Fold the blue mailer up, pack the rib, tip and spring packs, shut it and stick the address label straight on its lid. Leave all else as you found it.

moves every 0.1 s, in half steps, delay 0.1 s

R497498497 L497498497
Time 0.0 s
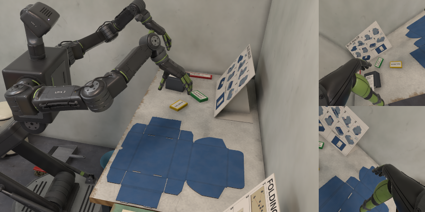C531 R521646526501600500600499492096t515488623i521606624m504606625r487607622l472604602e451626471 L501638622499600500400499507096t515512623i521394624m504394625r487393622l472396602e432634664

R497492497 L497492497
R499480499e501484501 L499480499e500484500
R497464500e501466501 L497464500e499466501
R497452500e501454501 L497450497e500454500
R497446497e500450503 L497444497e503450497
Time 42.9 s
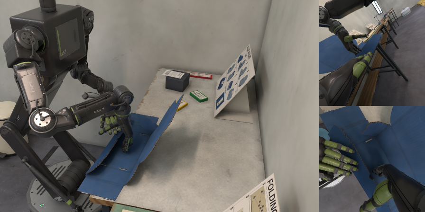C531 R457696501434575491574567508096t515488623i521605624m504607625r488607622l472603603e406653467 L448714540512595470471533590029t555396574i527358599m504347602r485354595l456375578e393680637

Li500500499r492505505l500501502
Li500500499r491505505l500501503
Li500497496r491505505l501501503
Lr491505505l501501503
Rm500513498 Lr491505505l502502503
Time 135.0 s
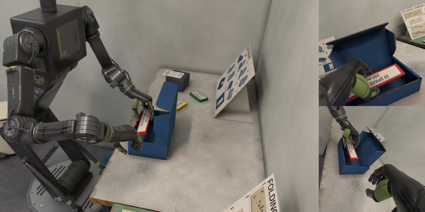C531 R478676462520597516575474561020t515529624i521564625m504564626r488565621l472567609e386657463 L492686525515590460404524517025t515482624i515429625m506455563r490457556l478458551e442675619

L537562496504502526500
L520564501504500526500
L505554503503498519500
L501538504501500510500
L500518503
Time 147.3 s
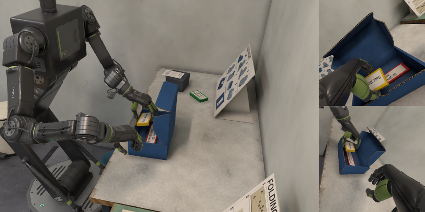C531 R478676462520597516575474561020t515529624i521564625m504564626r488565621l472567609e386657463 L493687527522597496404522519049t514491624i523427625m506427625r490457555l478458551e446670606

L528562501501500526500e523484496
L511554503502500523500e509492495
L503538503502502517500e510492496
L501518501e510492499
hold
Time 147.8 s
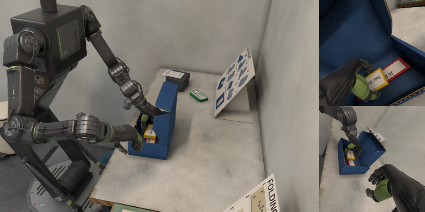C531 R478676462520597516575474561020t515529624i521564625m504564626r488565621l472567609e386657463 L499702525502600500402502519049t514491624i523427625m506427625r490457555l478458551e452666604

L500500503
hold
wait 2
L498498504
L500498506
hold
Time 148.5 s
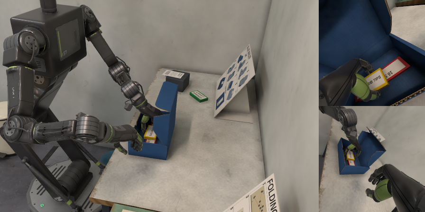C531 R478676462520597516575474561020t515529624i521564625m504564626r488565621l472567609e386657463 L499702525501600499402501519049t514491624i523427625m506427625r490457555l478458551e453666604

hold
hold
L499496501t501487499i500506499m500505499
L499494501t500501500i500501500m500501500
L499494501500500500500t500502500i500498500m500498500
L500492503t500504500i500496500m500496500
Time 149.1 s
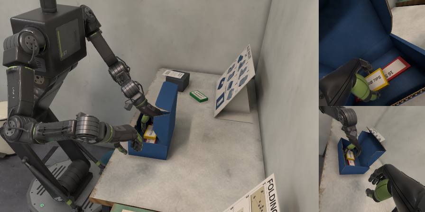C531 R478676462520597516575474561020t515529624i521564625m504564626r488565621l472567609e386657463 L500702526501600500402501519052t514493624i524427626m506426625r490457555l478458551e453666604

L497478503499500493500t500507500i500485500m500486500r500501502l500501501
L496460504495500483500m500487500r500504504l501503503
L493440504496500474500t501500500i500491500m500491500r500501505l501502505
L493428504496500471500t501495500r500501503
L496448504495500480500r500500506l500500502
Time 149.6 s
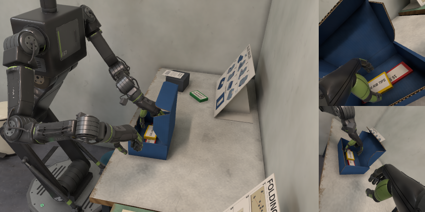C531 R478676462520597516575474561020t515529624i521564625m504564626r488565621l472567609e386657463 L499692526515599497403515519071t515498624i524412626m506412625r490459560l479461555e453666606

Ll500499503
Lr500501505l500500503
Lr500500502
L493494504t500499500i500499500l500501502
L462478515500498500500t500494500i500502500m500503500l500500501e496504504
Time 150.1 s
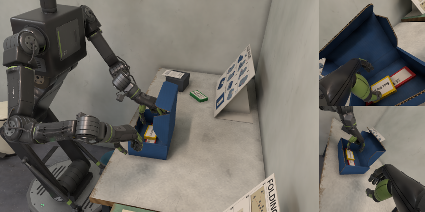C531 R478676462520597516575474561020t515529624i521564625m504564626r488565621l472567609e386657463 L499688526521598496404521519067t515494624i524412626m506412625r490460566l478461558e453666607

L436464531t500499500i500499500m500501500e491510514
L450470561500494500500t500493500i500503500m500504500r500500499e492514536
L480482591500488500500t500502500i500501500m500499500r499500500
L506492605501486499500i500501500
L517498609501486499500r500500501
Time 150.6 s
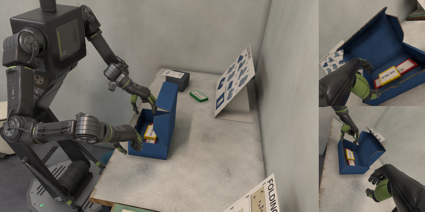C531 R478676462520597516575474561020t515529624i521564625m504564626r488565621l472567609e386657463 L490682540522598497403522513061t515490625i524414626m506415625r490460566l478461559e451669615

L520500609501486499500e498502582
L520498606501486499500e498496585
L526498603501486499500e496492579
L534498598501484499500e495488575
L553500586500482497500e501484561
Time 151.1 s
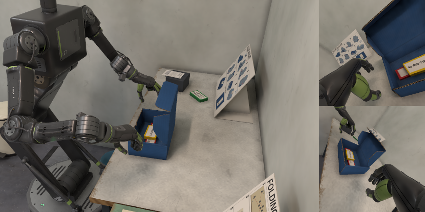C531 R478676462520597516575474561020t515529624i521564625m504564626r488565621l472567609e386657463 L496682568523597500403523500064t515493624i524414626m506413625r490460566l478461559e450669637

L571498573500482497500e509482546
L581500567501482499500e514480530
L586498563500482497500e517480522
L586498560500482497500e518480517
L586498560500480497500e521480511
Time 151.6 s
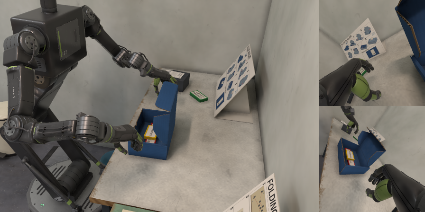C531 R478676462520597516575474561020t515529624i521564625m504564626r488565621l472567609e386657463 L516682587525597505404525484064t515493624i524414626m506413625r490460566l478461559e452665649

L586496560500480497500
L587496561502482496500
L586498560500482497500
L585498558500482497500
L585498558500482497500
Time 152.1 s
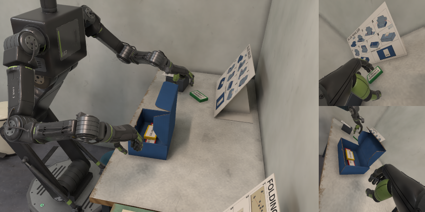C531 R478676462520597516575474561020t515529624i521564625m504564626r488565621l472567609e386657463 L540682604525596509409526468064t515493624i524414626m506413625r490460566l478461559e458659650

L585498558502482496500
L586498557500482494500e534472481
L581498554500484494500
L549498534500490497500
L516498512
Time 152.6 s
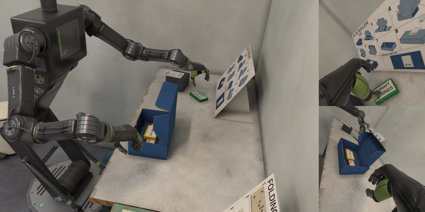C531 R478676462520597516575474561020t515529624i521564625m504564626r488565621l472567609e386657463 L562682619525596514416529454064t515493624i524414626m506413625r490460566l478461559e466653646

hold
hold
hold
L497498500
hold
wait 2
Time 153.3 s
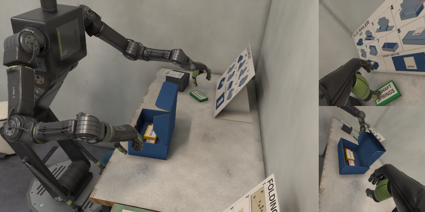C531 R478676462520597516575474561020t515529624i521564625m504564626r488565621l472567609e386657463 L563682619526596514416529454064t515493624i524414626m506413625r490460566l478461559e467652645

L500532506492498512500
L501564510486498523500
L502576511486500526500
R500496503 L502570509487500525500
L501562504489500521500
